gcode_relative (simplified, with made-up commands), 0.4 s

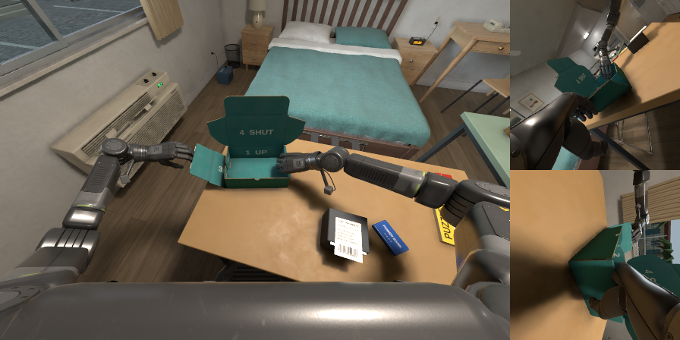R 493 -130 829, 60 11 -79, -17 99 1, 5, tips 12 40 123, 21 61 124, 4 59 124, -12 59 121, -27 58 109. L 486 277 865, 23 -46 -85, -11 86 -50, 52, tips 15 -13 124, 21 -80 125, 4 -80 126, -12 -81 121, -27 -83 109. Base. Head 0 54. Camera 71 1 1410, 57 0 -82, 0 -100 0

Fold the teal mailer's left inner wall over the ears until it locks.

T1 G91 G1 X0.0 Y0.0 Z0.0 A0.0 B0.0 C0.0 S0.4
T2 G91 G1 X0.6 Y-37.2 Z41.5 A0.0 B0.0 C0.0 S59.6
T2 M100 (thumb) -0.1 1.9 0.0
T2 M100 (index) 0.0 -2.2 0.0
T2 M100 (middle) 0.0 -1.5 0.0
T2 M100 (ring) 0.0 -2.2 0.0
T2 M100 (little) 0.0 -3.2 0.0
